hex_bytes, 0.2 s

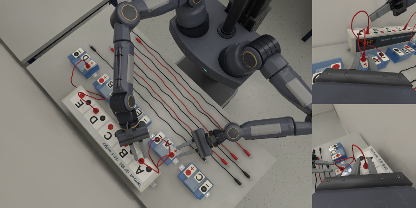R -59 948 84, 25 60 -76, -95 0 -32, 21. L 101 1028 111, -89 33 -30, -32 0 95, 21. Base. Camera 1131, 0 96 29, 100 0 0

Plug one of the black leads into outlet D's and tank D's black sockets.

88D7396A97FA7BB7E2CEE9008096C67EC78585ECDF800800800
